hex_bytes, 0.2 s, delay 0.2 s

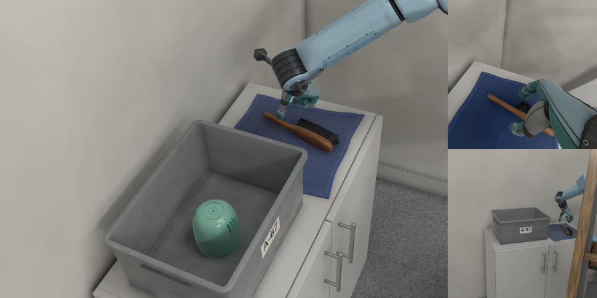R 61 1001 1120, -29 95 5, 63 15 76, 60, tips 15 9 125, 24 84 125, 6 84 125, -10 40 66, -21 39 60. Camera 1099, -8 71 70, 99 11 0

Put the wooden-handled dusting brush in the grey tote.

80680E80D8028088025FA800800800800800800800800800800800800800800800
